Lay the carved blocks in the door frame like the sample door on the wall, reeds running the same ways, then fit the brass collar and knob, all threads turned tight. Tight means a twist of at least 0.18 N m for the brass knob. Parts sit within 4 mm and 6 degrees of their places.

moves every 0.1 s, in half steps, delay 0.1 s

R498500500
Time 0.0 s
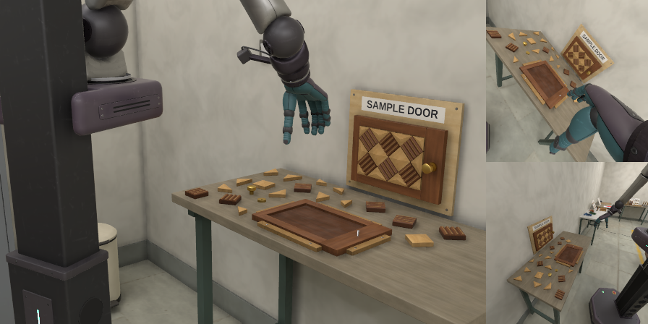C515 R529562540500600500550500586096t515488623i521606624m504606625r487607622l472604602e471436518

B504501495
B515503483
B529506467
B542509453
B552510443
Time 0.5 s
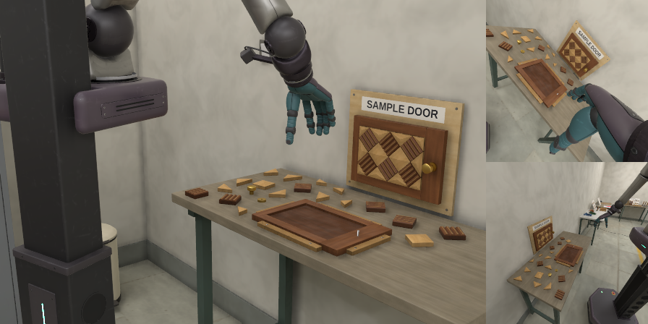C515 R532562539500600500556500583096t515488623i521606624m504606625r487607622l472604602e473436522

B557510437
B557510435
B554510439
B547509447
R498498498 B536507459
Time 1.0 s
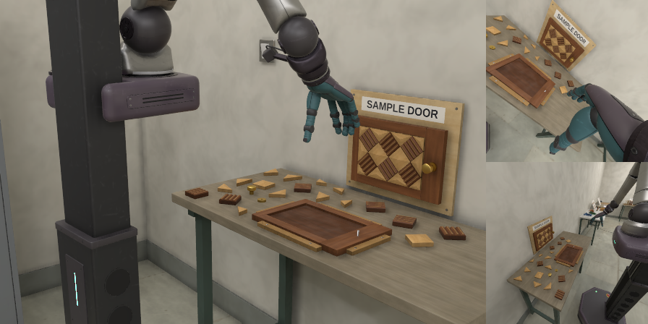C515 R544562542500600500574500568096t515488623i521606624m504606625r487607622l472604602e482436537

B522504474
hold
hold
hold
hold
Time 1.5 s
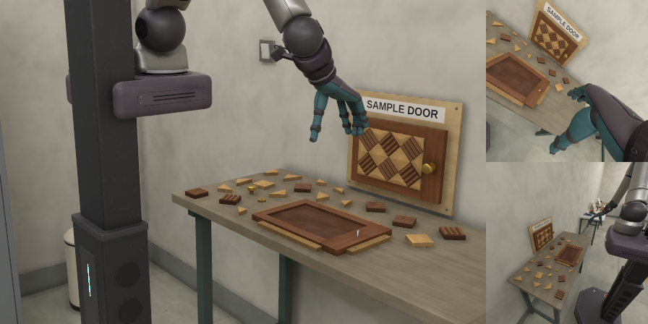C515 R547562540500600500578500563096t515488623i521606624m504606625r487607622l472604602e486436541

hold
hold
hold
hold
hold
Rr500498500
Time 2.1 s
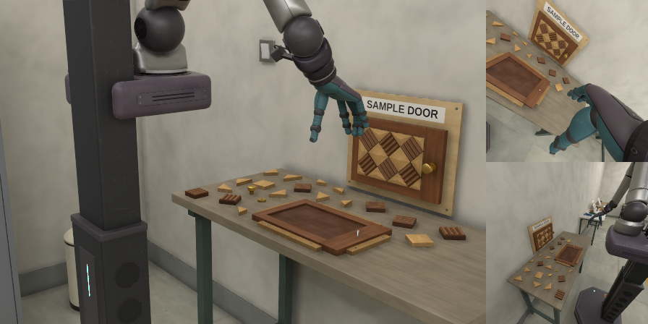C515 R548562541500600500578500563096t515488623i521606624m504606625r487607622l472604602e486436542

Ri501500500m501500500r500475500l501490505
Ri502500500m502500500r501445484l504460505
Rr502440459l507438484
Ri502500500r503460446l506447457
Rr502486464l503474455
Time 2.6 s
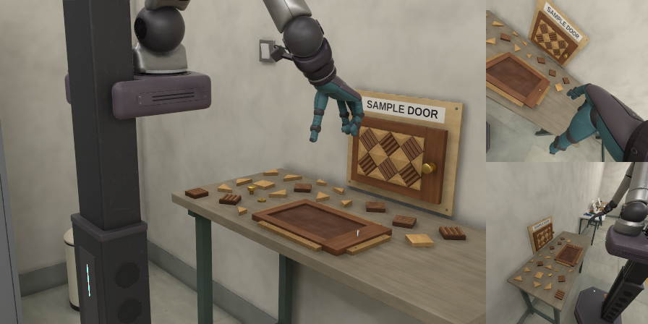C515 R548562541500600500578500563096t515488623i523605624m506606625r489546595l477551600e486436542

Rl500497472
Rr500500498l500500493
Rr500501496l500501496
R500498504
R505496510500498500500r500500498l501500498
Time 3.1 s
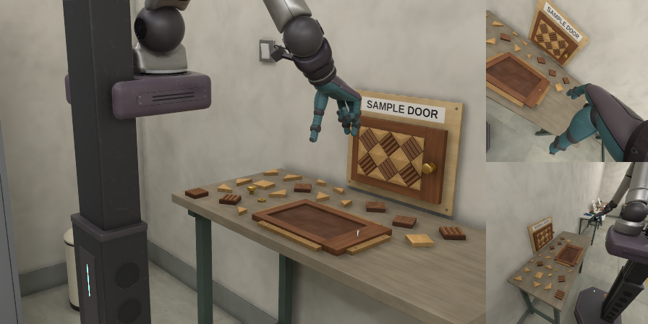C515 R548562541500600500578500563096t515488623i524605624m506606625r490540568l478539561e486436542

R514494519500496500500r500500499l501500499
R523492530500494502500
R532488541498492502500
R539484555498490504500
R547480568498488504500
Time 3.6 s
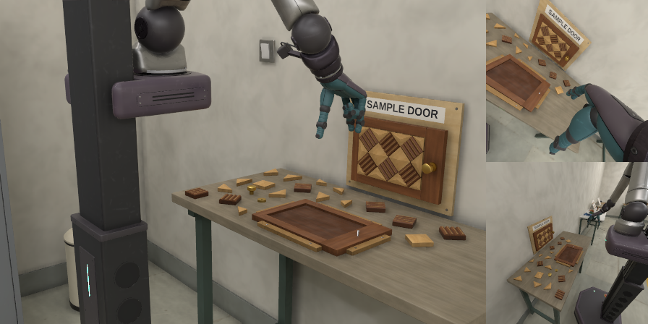C515 R552561546499600500576501565096t515488623i524605624m506606625r490540566l479539559e488436544

R554476581498486504500e531496551
R557474595498484502500e532496559
R559470611498484502500e532496565
R558466627498482502500e529496570
R556462643498482502500e525494576
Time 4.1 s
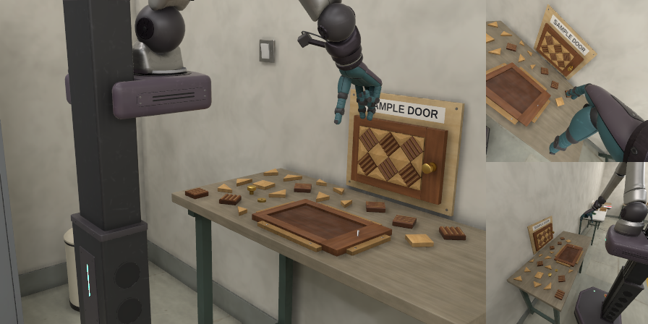C515 R563556563496600498569504573096t515488623i524605624m506606625r490540566l479539559e494435554

R551458656498480502500
R544454671498480502500
R535450681498480500500
R524446693498478500500
R511442700498478498500e495494595
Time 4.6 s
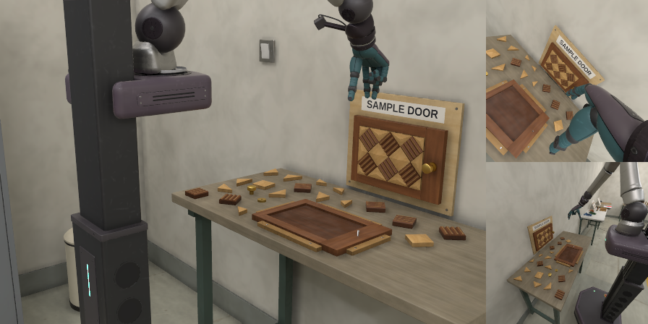C515 R574547596495600496558506581096t515488623i524605624m506606625r490540566l479539559e498434569

R495440705498480498500
R480440709500480498500
R465438706502482498500
R453438701502482496500
R442438694504482496500
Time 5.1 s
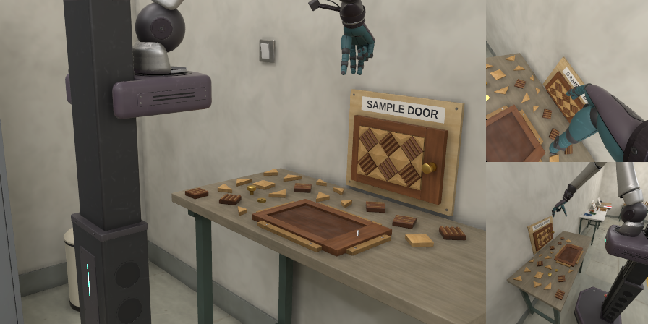C515 R573536637496600494546507589096t515488623i524605624m506606625r490540566l479539559e496433587

R433440685504484496500e465496572
R426442672506484497500e462496566
R421444658506486497500
R417448640506488497500
R419452622506488497500
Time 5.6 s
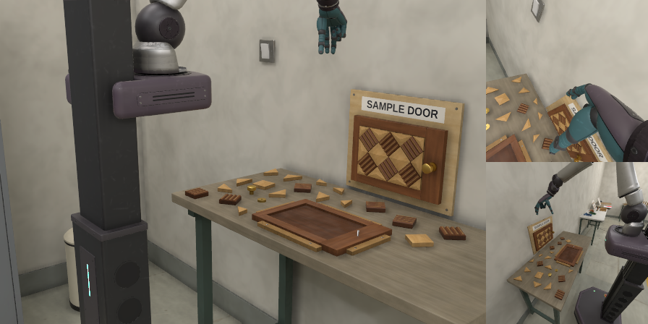C515 R560524673499600496536504593096t515488623i524605624m506606625r490540566l479539559e490432601

R424458606504490500500
R432464587504492500500
R444470570504494500500
R457476550504494500500
R471482531
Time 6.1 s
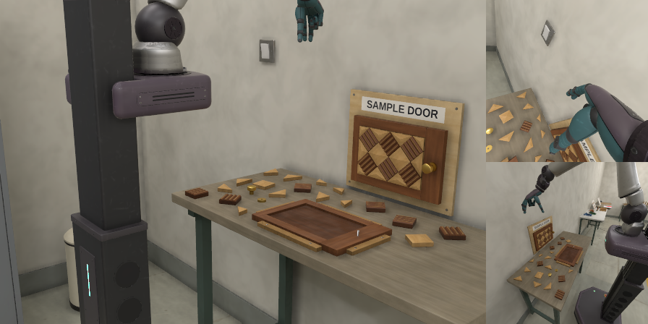C515 R546517693500600499530501595096t515488623i524605624m506606625r490540566l479539559e483432608

R483490516
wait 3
R498498496
hold
hold
R500504496
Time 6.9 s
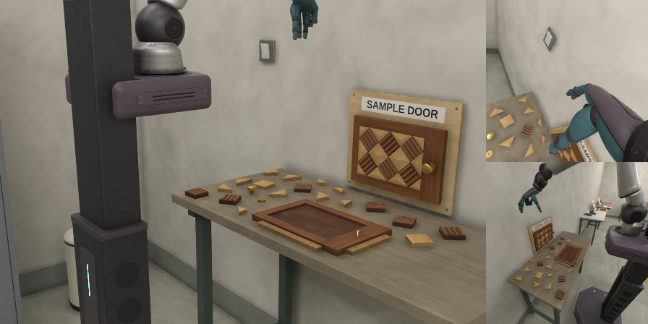C515 R543515697500600500529500596096t515488623i524605624m506606625r490540566l479539559e482431609

R500510496e498512504
R500520496e498522504
R500528496e498532502
R500534496e500540502
R500542496e500548500
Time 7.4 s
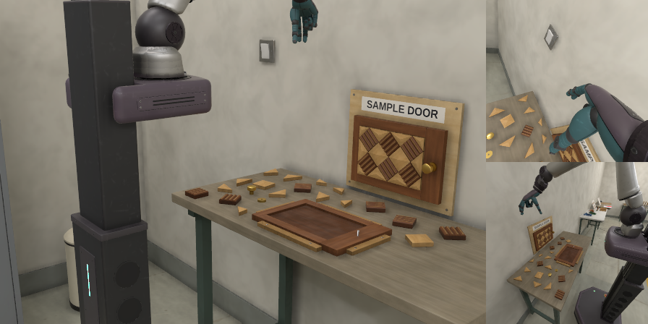C515 R543519697500600500529500596096t515488623i524605624m506606625r490540566l479539559e482434609

R500550496e500554502
R500560498e502558502
R500568498e504560504
R500566496e504560504
R500562496e504558502
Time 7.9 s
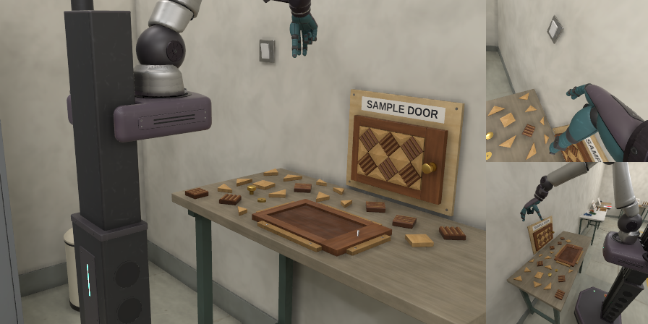C515 R543531697500600500529500596096t515488623i524605624m506606625r490540566l479539559e482444610

R500554496e502556500
R500552496e502556500
R500552498e500556500
R500554498e500556502
R500552498e500556502
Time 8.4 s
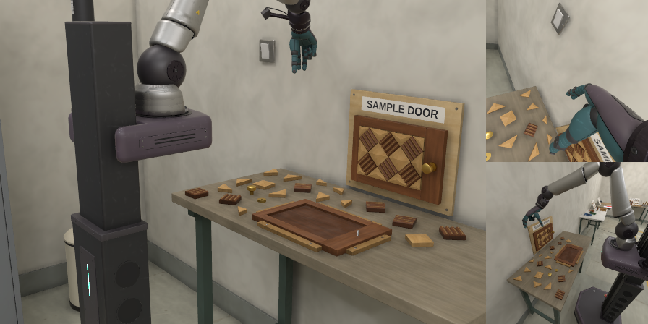C515 R544542696500600500529500596096t515488623i524605624m506606625r490540566l479539559e483456610

R500554496e500556502
R500552496e500556500
R498556496e502556500
R498554496e502556500
R500554498e502556500
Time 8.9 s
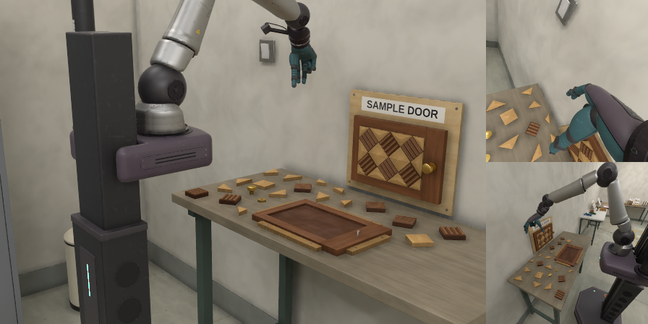C515 R543553696500600500529500596096t515488623i524605624m506606625r490540566l479539559e482467610

R500552498e500556502
R500552498e500556502
R500552496e500556500
R500552496e500556500
R500554496e502556500
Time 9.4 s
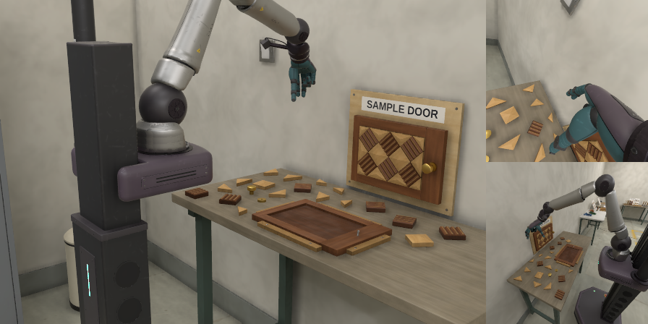C515 R543564697500600500529500596096t515488623i524605624m506606625r490540566l479539559e482478610

R500554498e502556502
R500554498e502556502
R500554498e500556502
R500552496e500556500
R500554496e500556500
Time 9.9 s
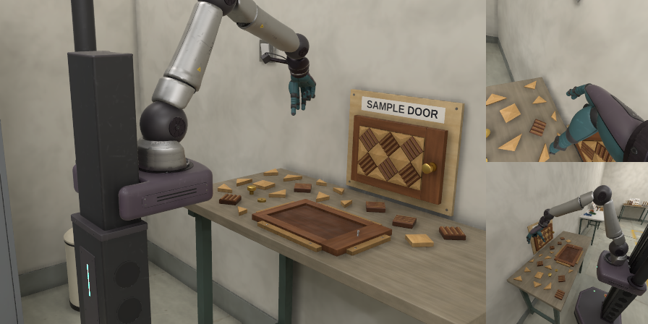C515 R544575697500600500529500596096t515488623i524605624m506606625r490540566l479539559e483489610

R500552496e500556500
R500554498e500556502
R500552498e500556500
R498554498e500556500
R500554498e500556500
